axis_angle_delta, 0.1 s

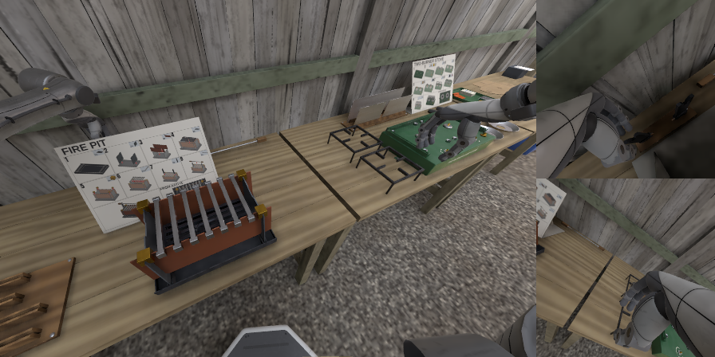R 496 -450 299, 0 0 -100, 97 26 0, 40, tips 14 23 134, 25 79 136, 7 79 135, -12 79 132. L 732 534 173, -32 -12 -94, -87 -34 34, 24, tips 15 -31 134, 24 -71 136, 7 -71 135, -11 -72 131. Base. Camera 135 -6 598, 69 -5 -72, -7 -100 0

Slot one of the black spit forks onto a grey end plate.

right position: 0.0 0.0 0.0; gripper: 4.0; thumb: 0.0 0.0 0.0; index: 0.0 0.1 0.0; middle: 0.0 0.0 0.0; ring: 0.0 0.0 0.0
left position: 0.0 0.0 -2.8; rotation: -0.05 -0.86 0.50 0.6; gripper: 1.6; thumb: 0.1 -0.4 0.0; index: 0.0 0.6 0.0; middle: 0.0 0.5 0.0; ring: 0.0 0.4 0.0
base: 0.0 0.0 0.0
